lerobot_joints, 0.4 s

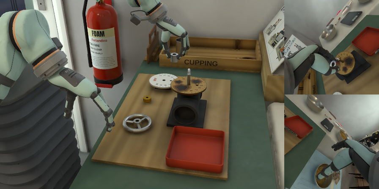R joints 31 32 -20 131 76 -139 97, 428 -178 236, 0 0 -100, 100 0 0, 81, tips 13 -10 103, 18 89 104, 3 90 105. L joints 54 62 -54 119 70 -98 105, 486 217 215, 0 0 -100, -99 -14 0, 15, tips 13 -23 104, 17 -50 105, 3 -50 106. Torso joints 312. Base. Camera 742 -618 599, -35 79 -51, 92 38 -5
{"right_j1.pos": 30.8, "right_j2.pos": 32.0, "right_j3.pos": -20.1, "right_j4.pos": 131.0, "right_j5.pos": 76.4, "right_j6.pos": -139.3, "right_j7.pos": 96.8, "right_grip.pos": 100, "right_thumb_x.pos": 12.6, "right_thumb_y.pos": -10.3, "right_thumb_z.pos": 103.3, "right_index_x.pos": 17.8, "right_index_y.pos": 89.0, "right_index_z.pos": 104.3, "right_middle_x.pos": 3.4, "right_middle_y.pos": 89.6, "right_middle_z.pos": 105.3, "left_j1.pos": 53.9, "left_j2.pos": 62.1, "left_j3.pos": -53.6, "left_j4.pos": 119.2, "left_j5.pos": 70.5, "left_j6.pos": -97.9, "left_j7.pos": 104.6, "left_grip.pos": 19, "left_thumb_x.pos": 12.8, "left_thumb_y.pos": -22.8, "left_thumb_z.pos": 104.1, "left_index_x.pos": 17.2, "left_index_y.pos": -50.5, "left_index_z.pos": 104.7, "left_middle_x.pos": 3.4, "left_middle_y.pos": -50.4, "left_middle_z.pos": 105.6, "t1.pos": 311.8, "forward.pos": 0.0, "left.pos": 0.0, "turn_left.pos": 0.0}

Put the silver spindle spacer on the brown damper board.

{"right_j1.pos": 30.9, "right_j2.pos": 32.0, "right_j3.pos": -20.1, "right_j4.pos": 130.8, "right_j5.pos": 76.4, "right_j6.pos": -139.2, "right_j7.pos": 96.7, "right_grip.pos": 100, "right_thumb_x.pos": 12.6, "right_thumb_y.pos": -10.3, "right_thumb_z.pos": 103.3, "right_index_x.pos": 17.8, "right_index_y.pos": 89.0, "right_index_z.pos": 104.3, "right_middle_x.pos": 3.4, "right_middle_y.pos": 89.6, "right_middle_z.pos": 105.3, "left_j1.pos": 46.9, "left_j2.pos": 64.6, "left_j3.pos": -57.1, "left_j4.pos": 134.2, "left_j5.pos": 65.8, "left_j6.pos": -104.7, "left_j7.pos": 118.0, "left_grip.pos": 0, "left_thumb_x.pos": 13.5, "left_thumb_y.pos": -34.3, "left_thumb_z.pos": 101.1, "left_index_x.pos": 16.9, "left_index_y.pos": -44.6, "left_index_z.pos": 102.9, "left_middle_x.pos": 3.2, "left_middle_y.pos": -46.2, "left_middle_z.pos": 104.1, "t1.pos": 311.8, "forward.pos": 0.0, "left.pos": 0.0, "turn_left.pos": 0.0}
